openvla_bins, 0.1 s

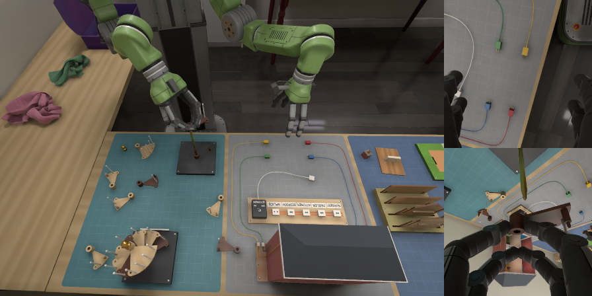R -87 -67 632, 48 76 43, 68 -64 36, 12, tips 18 -15 146, 18 13 146, -18 6 146, -18 -6 146. L 219 -103 766, -11 66 75, -16 -75 64, 126, tips 18 74 147, 18 -74 147, -18 -74 147, -18 74 147. Base. Camera 734, -3 -54 -84

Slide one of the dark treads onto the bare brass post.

126 125 131 128 128 128 0 128 128 128 128 128 128 128 128 128 128 128 128 128 128 128 128 128 128 255 128 128 128 128 128 128 128 128 128 128 128 128 128 128 128
